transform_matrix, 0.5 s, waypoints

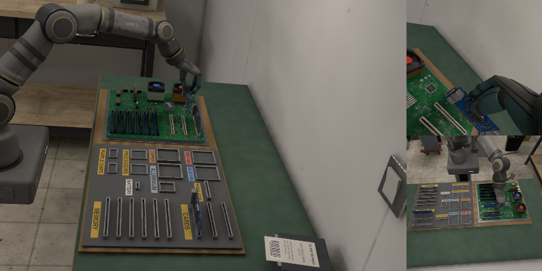R 592 256 141, 0 0 -100, 100 0 0, 0, tips 12 35 105, 20 45 105, 4 45 105. Base. Camera 381 -1149 798, 17 85 -49, 98 -12 13
matrix: 0.004 1.000 -0.003 0.592 1.000 -0.004 0.000 0.256 0.000 -0.003 -1.000 0.141; gripper: 0.000; thumb: 0.012 0.035 0.105; index: 0.020 0.045 0.105; middle: 0.004 0.045 0.105
base: 0.000 0.000 0.000

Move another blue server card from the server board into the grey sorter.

matrix: -0.003 1.000 0.006 0.593 1.000 0.003 -0.002 0.226 -0.002 0.006 -1.000 0.146; gripper: 0.001; thumb: 0.014 0.049 0.099; index: 0.018 0.038 0.102; middle: 0.005 0.038 0.102
base: 0.000 0.000 -0.001
